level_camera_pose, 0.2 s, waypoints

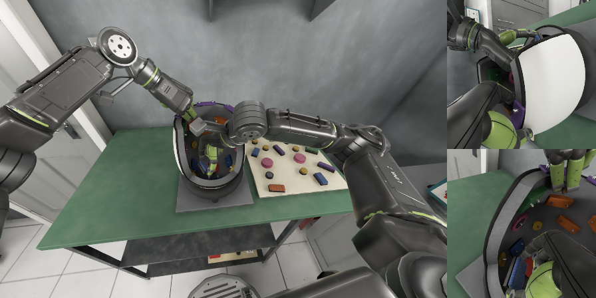R -56 352 306, -25 94 -22, -46 8 88, 30, tips 15 15 124, 16 76 126, 6 45 62, -10 43 56, -22 42 51. L -127 249 433, 6 78 62, -85 -28 44, 15, tips 14 -32 124, 21 -62 125, 6 -62 125, -10 -43 56, -22 -42 51. Base. Camera 507, 0 68 73, 100 0 0
R486588326475594478454508588030t500500500i500500500m500500500r500500500l500500500 L468562358506578562415472544015t500500500i500500500m500500500r500500500l500500500 B500500500

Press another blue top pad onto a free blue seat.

R482593335465593487467501594015t501521496i502479495 L469563358506578562415472545001t507449466i498526488m499523487r500501500
